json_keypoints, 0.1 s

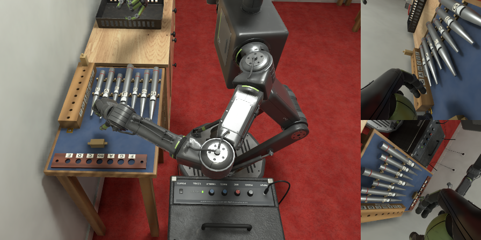R 456 -160 1109, 82 28 -51, -53 71 -47, 35, tips 15 22 124, 24 72 125, 6 72 125, -10 40 66, -21 39 59. L 554 200 905, 54 -8 -84, -3 99 -12, 36, tips 14 -21 124, 24 -72 125, 6 -72 125, -10 -41 66, -22 -39 59. Base. Camera 356 858 1717, -8 -61 -79, -99 11 1
{"right": {"points": [358.3, -193.3, 1169.4, 470.9, -179.4, 1121.6, 442.0, -141.0, 1095.9], "thumb": [15.0, 22.1, 124.0], "index": [23.8, 71.6, 124.9], "middle": [6.5, 71.6, 124.9], "ring": [-10.1, 40.5, 65.7], "little": [-21.2, 38.8, 59.4]}, "left": {"points": [489.6, 209.9, 1006.0, 553.5, 227.8, 902.1, 555.1, 172.0, 908.6], "thumb": [14.4, -20.7, 124.2], "index": [23.5, -71.8, 124.9], "middle": [6.1, -72.2, 124.9], "ring": [-9.8, -40.6, 65.5], "little": [-21.6, -38.7, 59.0]}, "base": [0.0, 0.0, 0.000]}

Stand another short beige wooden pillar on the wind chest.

{"right": {"points": [358.4, -193.2, 1169.6, 470.9, -179.5, 1121.8, 441.9, -140.8, 1096.0], "thumb": [15.1, 21.8, 124.0], "index": [23.8, 71.8, 124.9], "middle": [6.4, 71.7, 124.9], "ring": [-10.2, 40.7, 65.5], "little": [-20.8, 38.7, 59.3]}, "left": {"points": [485.1, 230.6, 970.2, 559.1, 251.0, 873.8, 555.9, 194.8, 875.9], "thumb": [14.6, -20.4, 124.2], "index": [23.5, -71.9, 124.9], "middle": [6.1, -72.2, 124.8], "ring": [-9.8, -40.6, 65.0], "little": [-21.4, -38.8, 59.0]}}
